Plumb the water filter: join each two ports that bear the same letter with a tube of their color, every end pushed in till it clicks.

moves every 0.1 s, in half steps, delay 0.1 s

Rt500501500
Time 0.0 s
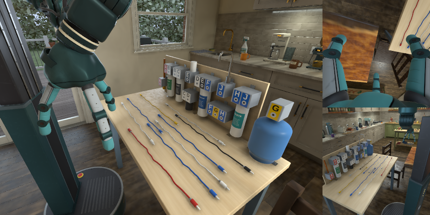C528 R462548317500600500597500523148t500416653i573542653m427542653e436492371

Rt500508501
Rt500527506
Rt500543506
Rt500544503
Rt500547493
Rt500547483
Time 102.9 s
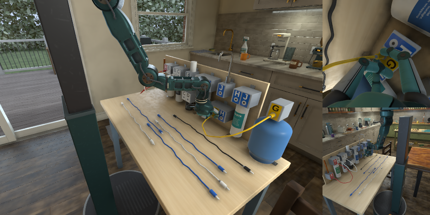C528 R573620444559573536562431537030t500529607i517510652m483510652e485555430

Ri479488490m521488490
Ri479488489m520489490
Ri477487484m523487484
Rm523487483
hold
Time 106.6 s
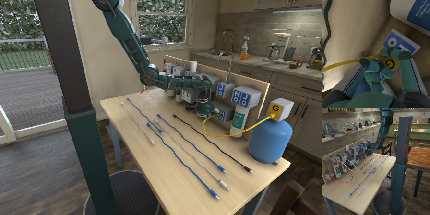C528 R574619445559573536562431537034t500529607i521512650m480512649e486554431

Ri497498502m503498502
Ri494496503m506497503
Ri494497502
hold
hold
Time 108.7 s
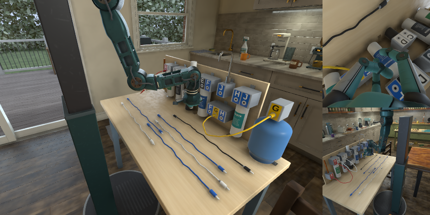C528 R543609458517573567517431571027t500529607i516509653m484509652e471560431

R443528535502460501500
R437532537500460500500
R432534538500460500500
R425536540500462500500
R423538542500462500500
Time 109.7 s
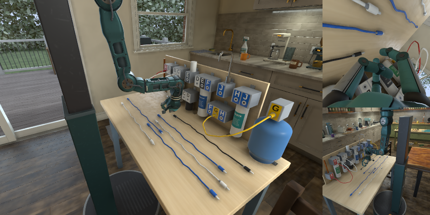C528 R507627478469572562468431564027t500529607i516509653m484509652e456563433

R464518519500482500500
R479510511500490500500
R490504506
hold
hold
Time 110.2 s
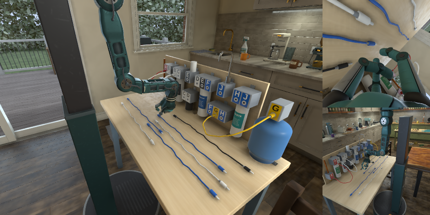C528 R500630481462572558460431560027t500529607i516509653m484509652e455563433

hold
hold
R497522505
R493542511
R491552512
R493550511
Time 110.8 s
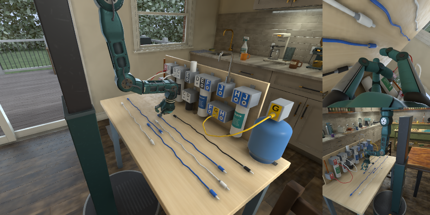C528 R499635483462572558461431560027t500529607i516509653m484509652e456563434

R495542505
R498532501
R499518502
hold
hold
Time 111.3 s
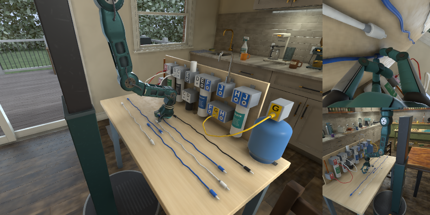C528 R498644484462572558461430560027t500529607i516509653m484509652e459562435

Ri501500500m509495501
Ri493496500m519489490
Ri479488489m523487487
R497504497m522487484
Rm518489487
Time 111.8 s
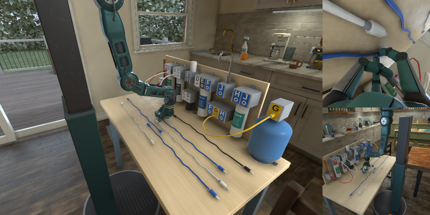C528 R498643484463572559461430560022t500529607i515508653m490506651e459562435

Ri480489488
hold
Rm518490488
hold
hold
hold
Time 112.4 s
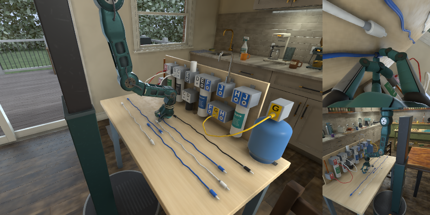C528 R498643484463572559461430560022t500529607i514508653m490506651e459562435

R500474494499502502500
R505446487499506502500
R521430466498518499500
R534432443498530499500
R542434428498538499500
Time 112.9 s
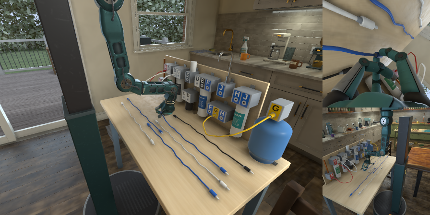C528 R503629476472573563470431566022t500529607i514508653m490506651e453563432

R544436425498540499500
R545442429498540499500
R546446434498540499500
R547454440498538499500
R549460447498538499500
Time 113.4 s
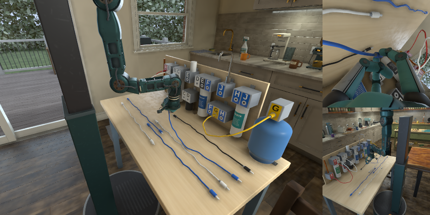C528 R514616460494574567492432573022t500529607i514508653m490506651e451563431

R549466455498540499500
R550472459498540501500
R550480466498540499500
R553484471498540499500
R552490474498540499500
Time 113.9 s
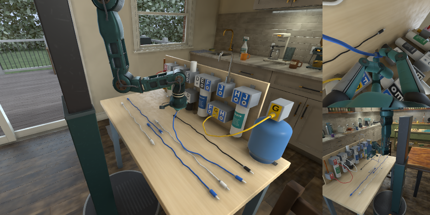C528 R528610450518575564519433572022t500529607i514508653m490506651e456563430

R554492475500538500500
R559494474500538500500
R563496471498540499500
R571500467498540499500
R576504464500540500500
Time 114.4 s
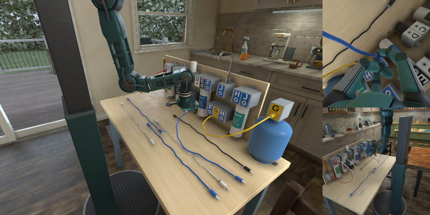C528 R544609442539575554543434562022t500529607i514508653m490506651e464562429

R585506460500540500500
R590510457499540502500
R588512455499536502500
R579512459500530500500
R561510466500522500500
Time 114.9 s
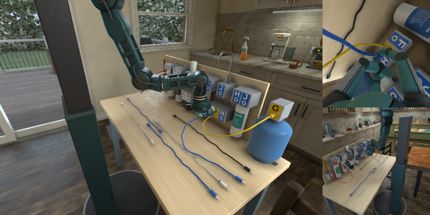C528 R567611431553575539561434544022t500529607i514508653m490506651e481556426

R543506478500516500500
R524504488500510500500
R510502494
R502500499
hold
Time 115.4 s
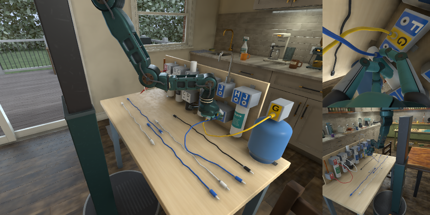C528 R573612428556575535564434539022t500529607i514508653m490506651e487554425

hold
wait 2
R501506504500496500500
R502514509501492498500
R505522514501488498500
R504526516501486498500
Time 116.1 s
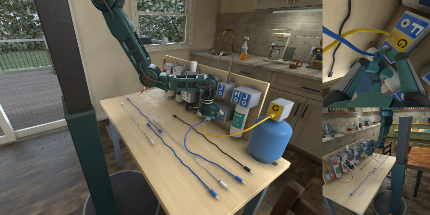C528 R574615430555575537562433542022t500529607i514508653m490506651e488553425

R507522514501488498500
R509514513501492498500
R510506511
R510502509500498500500
R509500506
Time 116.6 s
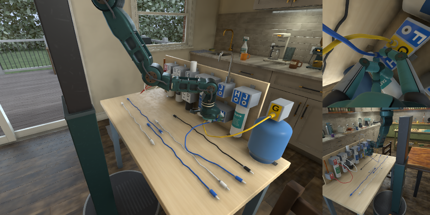C528 R576618433553574541558433546022t500529607i514508653m490506651e491552425

R511498505
R511500505
R513500507
R516500510
R523500514
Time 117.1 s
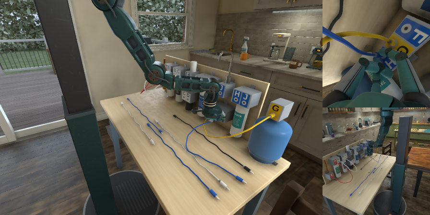C528 R578619434553574541558433546022t500529607i514508653m490506651e494550426

R530498518
R530500518
R529498516
R519500513
R505504503500500500500i483490490
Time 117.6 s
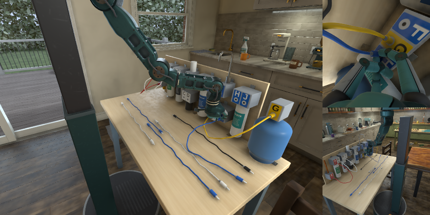C528 R582618436553574541558433546019t500529607i513507651m492505650e499547426

R498504499
R491506496i484491491
R487506493
R486508492
R487508495
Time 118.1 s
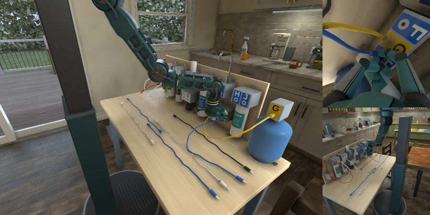C528 R582617436554573542557432546018t500529607i511507651m492505650e496548426

hold
R489508493
hold
R489508495i502501499m499500498
Ri513507499m488507499
Ri512507498m488507498
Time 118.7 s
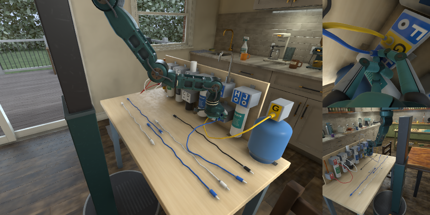C528 R581617436554573542557432546020t500529607i513507651m491505650e496549426

Ri512507498m488507498
Ri502501501m494503502
R500500500i496498503m500500504
Ri494496503m503498504
hold
